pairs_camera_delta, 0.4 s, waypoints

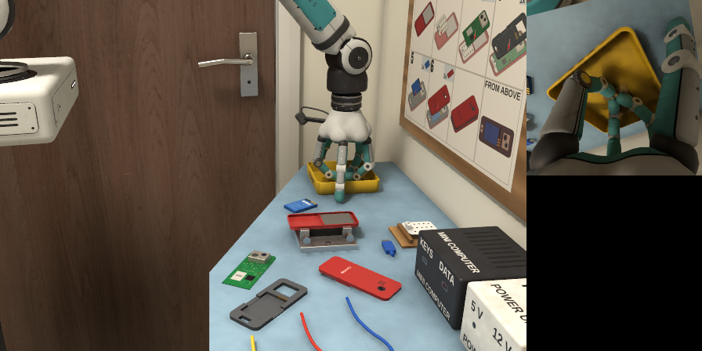R 164 7 1083, 1 93 36, 99 -5 9, 6, tips 0 -11 133, 98 -32 141, 7 9 133, -7 8 133, -98 -31 141. Camera 400, -1 -94 -35

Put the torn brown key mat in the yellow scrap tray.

position x=+0 y=+0 z=+0 grip=+3 thumb thumb_x=+0 thumb_y=-2 thumb_z=+0 index index_x=+0 index_y=+0 index_z=+0 middle middle_x=+1 middle_y=+1 middle_z=+0 ring ring_x=-1 ring_y=+1 ring_z=+0 little little_x=+0 little_y=+0 little_z=+0
